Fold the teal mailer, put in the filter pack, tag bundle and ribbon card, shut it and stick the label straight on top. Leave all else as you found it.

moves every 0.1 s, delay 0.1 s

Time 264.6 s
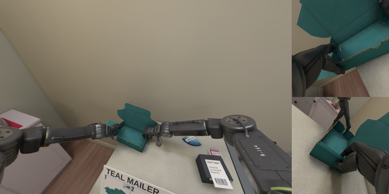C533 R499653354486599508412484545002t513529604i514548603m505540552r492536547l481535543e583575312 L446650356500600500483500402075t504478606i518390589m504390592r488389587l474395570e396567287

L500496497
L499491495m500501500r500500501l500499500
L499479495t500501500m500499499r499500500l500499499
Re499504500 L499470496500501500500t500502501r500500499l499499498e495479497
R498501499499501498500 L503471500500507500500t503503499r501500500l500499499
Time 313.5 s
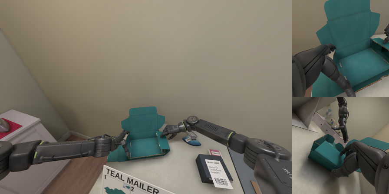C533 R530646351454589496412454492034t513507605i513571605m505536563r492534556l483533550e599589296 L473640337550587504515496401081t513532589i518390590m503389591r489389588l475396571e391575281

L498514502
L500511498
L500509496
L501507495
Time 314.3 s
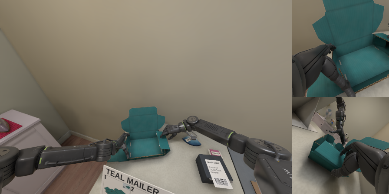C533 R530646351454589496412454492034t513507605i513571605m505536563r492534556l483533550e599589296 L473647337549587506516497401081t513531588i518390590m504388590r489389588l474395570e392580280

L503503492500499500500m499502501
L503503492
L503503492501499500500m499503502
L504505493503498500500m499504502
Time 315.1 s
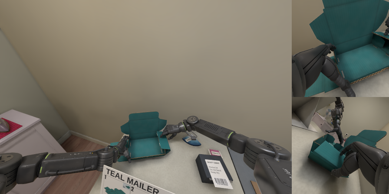C533 R530646352454589496412454492034t513507605i513571605m505536563r492534556l483533550e599589296 L475649333548587513519504402081t513531588i518390590m504389590r489389588l474395570e393586278

L500501499
Lm499503502e501497503
hold
hold
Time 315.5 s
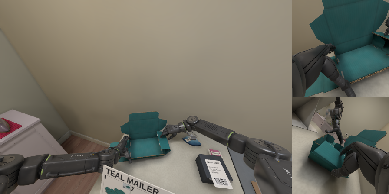C533 R530646352454589496412454492034t513507605i513571605m505536563r492534556l483533550e599589297 L476649333548587515520505402081t513531588i518390590m503390590r489389588l474395570e393587278

Lm499502502
hold
L500501498498500499500m499502502
L499503497
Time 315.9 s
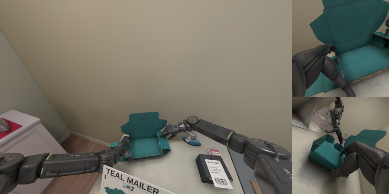C533 R530646352454589496412454492034t513507605i513571605m505536563r492534556l483533550e599589297 L476649333548587515520505402081t513531588i518390590m503390591r489389588l474395570e393586279

L499504496497501499500m499502502
L499506495497502500500
L499504495497502500500m500500499
L498504495497502500500m501499498
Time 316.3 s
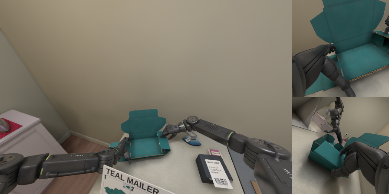C533 R530646352454589496412454492034t513507605i513571605m505536563r492534556l483533550e599589296 L476650332549587512519503402081t513531588i518389589m502391593r489389588l474395570e393586278

L499503496i499501501m501499499
Lm501499500
Li498501501m502500500
hold
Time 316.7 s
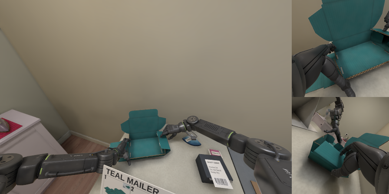C533 R530646352454589496412454492034t513507605i513571605m505536563r492534556l483533550e599589296 L475652331549587509518501402081t513531588i519389590m502389590r489389588l474395570e393586278

hold
L501503501500498500500i498502501
L501506502499497499500
L501507500498498499500i497501500m502500501
L501506496496501499500m502501501
L501506493495503499500t499500501
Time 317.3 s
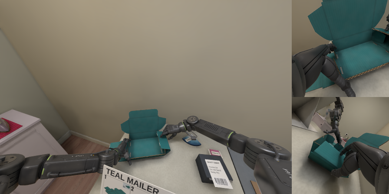C533 R530646352454589496412454492034t513507605i513571605m505536563r492534556l483533550e599589297 L475653332549587510520500402081t513532588i519391590m502388590r489389588l474395570e394587278

L501505492495503499500i496500500m503503502
L500504494496502499500
Li495499499m504504503
Lm504505503
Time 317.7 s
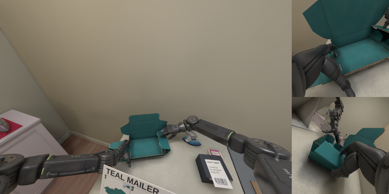C533 R530646352454589496412454492034t513507605i513571605m505536563r492534556l483533550e599589297 L476654330550587505518496402081t512532589i519391591m502386589r489389588l474395570e393587278

Lm504506504
Li494499498m504507504
Lt495497502
Lt488488508
Lt490480511
Lt495482509
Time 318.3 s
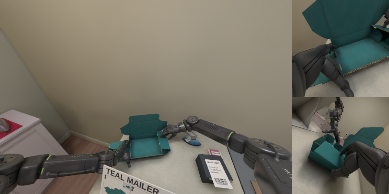C533 R530646352454589496412454492034t513507605i513571605m505536563r492534556l483533550e599589297 L476654329550587505517496402081t507528592i519391590m502386589r489389588l474395570e393586278

Lt501481507
Lt502486505
Lt498491502
Lt495500499m505507504
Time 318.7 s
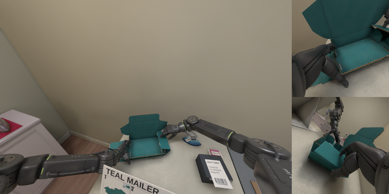C533 R530646352454589496412454492034t513507605i513571605m505536563r492534556l483533550e599589297 L476654329550587505517495402081t502505603i519391590m502386589r489389588l474395570e393586278

Lt497504498m505506504
Lt498500500i494498499
hold
hold
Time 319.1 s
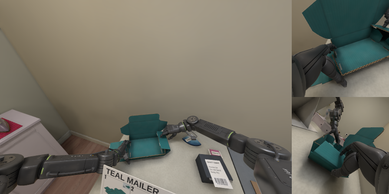C533 R530646352454589496412454492034t513507605i513571605m505536563r492534556l483533550e599589297 L476654329550587505517495402081t499505602i519391590m502386589r489389588l474395570e393586278

Lt500499500
Lt506501501
Li494500499
Lt505500501
Lt504498500
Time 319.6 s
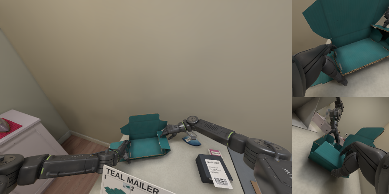C533 R530646352454589496412454492034t513507605i513571605m505536563r492534556l483533550e599589297 L476654329550587505517496402081t502504603i519390590m502386589r489389588l474395570e393586278

Lt503497500
Lt500496500
Lt496496500m505505503
Lt495496500
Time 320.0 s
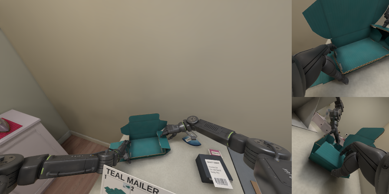C533 R530646352454589496412454492034t513507605i513571605m505536563r492534556l483533550e599589297 L476654329550587505517496402081t504502603i519391590m502386589r489389588l474395570e393586278

hold
Lt516501502
Lt516502502
hold
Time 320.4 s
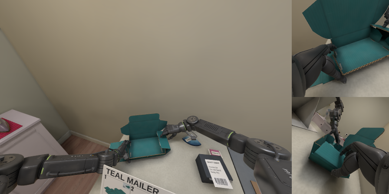C533 R530646352454589496412454492034t513507605i513571605m505536563r492534556l483533550e599589297 L476654329550587505517496402081t503499604i519391590m502386589r489389588l474395570e393586278

Lt508499501
Lt503496502
Lt501495501m506505503
Lt502494501
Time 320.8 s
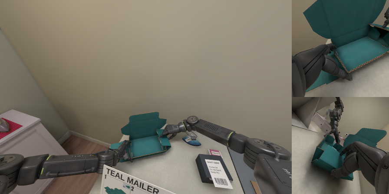C533 R530646352454589496412454492034t513507605i513571605m505536563r492534556l483533550e599589297 L476654329550587505517496402081t516499606i519391590m502386589r489389588l474395570e393586278

Lm507505503
Lt513507498i499500500m499500500l500499500
Lt512513497i499500500m499500500
Lt512516495i499500500
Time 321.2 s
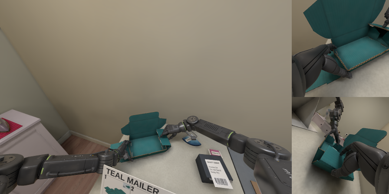C533 R530646352454589496412454492034t512507605i513571605m505536563r492534556l483533550e599589297 L476654329550587505517495402081t520497606i519391590m502386589r489389588l474395570e393586278

Lt516512493m501501501
Lt523503492i500501500
Lt522493495
Lt517489496i499500500
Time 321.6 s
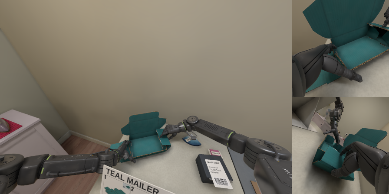C533 R530646352454589496412454492034t512507605i513571605m505536563r492534556l483533550e599589297 L476654329550586504517495402081t541513599i520391590m501386589r489389588l474395570e393586278

Lt515490495i499499500
Lt516492492
Lt513495492i499500500
Lt512495492
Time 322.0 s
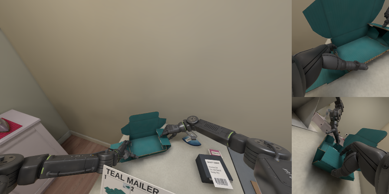C533 R530646352454589496412454492034t512507605i513571605m505536563r492534556l483533550e599589297 L476654329550586504517495402081t567500590i520390590m501386589r489389588l474395570e393586278

Lt508497494
Lt505498496
hold
Lt485519505
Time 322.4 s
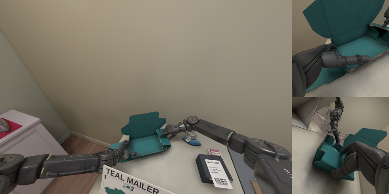C533 R530646352454589496412454492034t512507605i513571605m505536563r492534556l483533550e599589297 L476654329550586504517495402081t577496583i520391590m501386589r489389588l474395570e393586278

Lt479524507
Lt478520506
Lt479510506
Lt480504506
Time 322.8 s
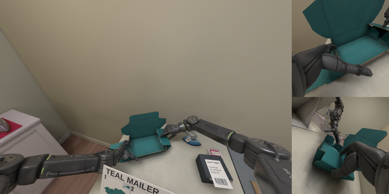C533 R530646352454589496412454492034t512507605i513571605m505536563r492534556l483533550e599589297 L476654329550586504517495402081t558517590i520391590m501386589r489389588l474395570e393586278

Lt481501505
Lt488501503
hold
hold
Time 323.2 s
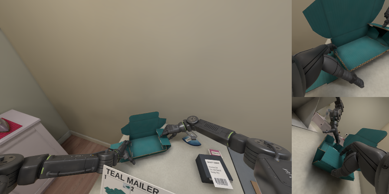C533 R530646352454589496412454492034t512507605i513571605m505536563r492534556l483533550e599589297 L476654329550586504517495402081t534521597i520391590m501386589r489389588l474395570e393586278

hold
Lt499489505
Lt498481506
Lt498479506
Lt498486503
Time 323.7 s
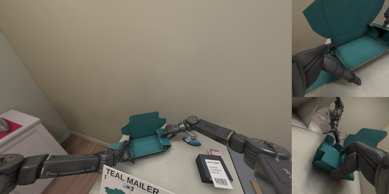C533 R530646352454589496412454492034t512507605i513571605m505536563r492534556l483533550e599589297 L476654329550586504517495402081t532513602i520391590m501386589r489389588l474395570e393586278

Lt500499500
Lt501506498
hold
Lt500499500m501500500
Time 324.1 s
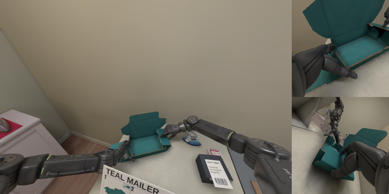C533 R530646352454589496412454492034t512507605i513571605m505536563r492534556l483533550e599589297 L476655329550586504517495402081t530505603i520391590m501386589r489389588l474395570e393586278

Lt498496501
Lt497496502
Lt500498501
Lt503499500
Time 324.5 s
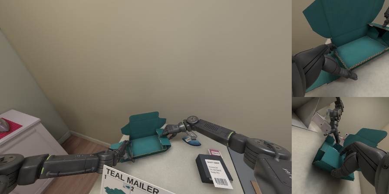C533 R530646352454589496412454492034t512507605i513571605m505536563r492534556l483533550e599589297 L476655329550586504517495402081t528504604i520391590m501385589r489389588l474395570e393586278

Lt506499499
Lt506499499m501501501
R500499500500499500500
R500500504500497501500
R499500509500495501500
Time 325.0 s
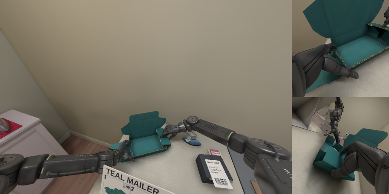C533 R530646352454589496412454492034t512507605i513571605m505536563r492534556l483533550e599589297 L476655329550586504517495402081t533504603i520391590m502385589r489389588l474395570e393586278

R499500513500494502500
R499500513500493501500e475509515 Lt511499498
R498501510500494501500 Lt512498498
R496501506500496500500 Lt510497498
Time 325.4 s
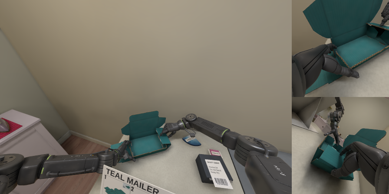C533 R530646355453588492413452486034t513507605i513571605m505536563r492534556l483533550e593590301 L476655329550586504517495402081t537504602i520391590m502385589r489389588l474395570e393586278

R494501502 Lt504496500
R492501500500499499500 Lt491497503
R493501498 Lt486497504i499499499m502500500
hold
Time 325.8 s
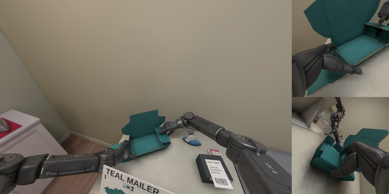C533 R528646357453588490414452483035t513507605i513571605m505536563r492534556l483533550e589592303 L476654329550586504517495402081t544501602i520391590m502385589r489389588l474395570e393586278

hold
hold
Lt493509499
Lt487519496i499500500
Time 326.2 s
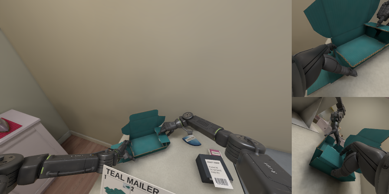C533 R527646357454588490414453483035t512506605i513572605m505536563r492534556l483533550e588592303 L476654329550586504517494402081t532499605i521390589m502384588r489389588l474395570e393586278

Rt500501499
hold
Rt501502500
hold
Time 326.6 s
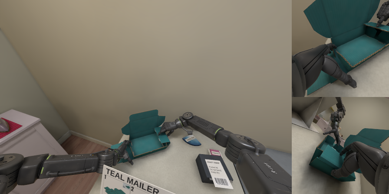C533 R527646357454588490414453483035t512506604i513572605m505536563r492534556l483533550e588592303 L476654329550586504517494402081t520516601i521390589m502384588r489389588l474395570e393586278

hold
hold
Rt500501500 Li498501500
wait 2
R500500494 L500502498i499499500
R501500488500501501500 L500503498m501501501
R501501483 L501503498
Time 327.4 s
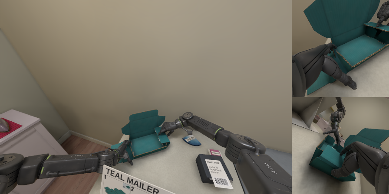C533 R527646357454588490414453483034t513507604i513572605m505536563r492534556l483533550e589592302 L476654329550586504517495402081t519518601i521390589m502384588r489389588l474395570e393586278

R501500482500503501500 Li498501501
R500501481500504501500t500501500 Lm501502501
R499500481500507500500
R498500481500508500500
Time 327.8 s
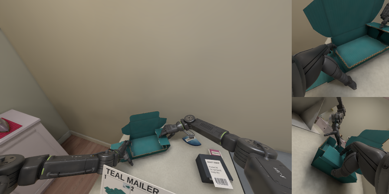C533 R528647351452588492414452485034t513507604i513572605m505536563r492534556l483533550e595592298 L476655329550586504517495402081t519518601i521390589m502384588r489389588l474395570e393587278

R497499481500509500500e519503480
R497499482500508500500 Li498500500
R497499483500508500500
R497499488
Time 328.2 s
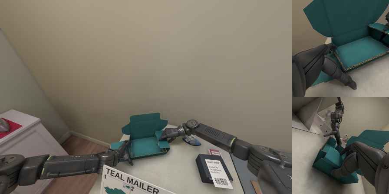C533 R527647345452588496413452494034t513507604i513572605m505536563r492534556l483533550e602593291 L476655329550586504517495402081t519518601i521390590m502384588r489389588l474395570e393587278

R498499493500503501500 Lm501502502
Li498499499
hold
hold
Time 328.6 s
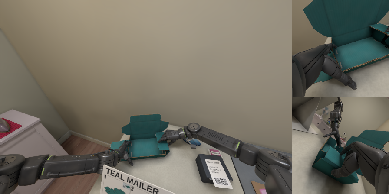C533 R527647343451587499413451498034t513507604i513572605m505536563r492534556l483533550e605592288 L476655329550586504517495402081t519518601i521390590m502384588r489389588l474395570e393587278

Lt502484504
Lt503477505i499499499
Lt502479504
Rt500501501 Lt498490502m501503502
